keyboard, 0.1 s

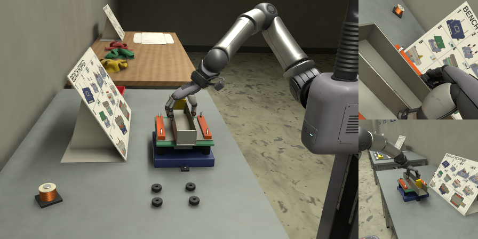R 24 405 1007, 1 100 0, -99 1 -10, 49, tips 13 9 105, 17 71 105, 3 71 105, -10 71 102. Base. Camera 522, 1 38 92, 100 -4 0

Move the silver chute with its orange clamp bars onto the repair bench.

> r6 w1 x15 thumb 0 0 -1
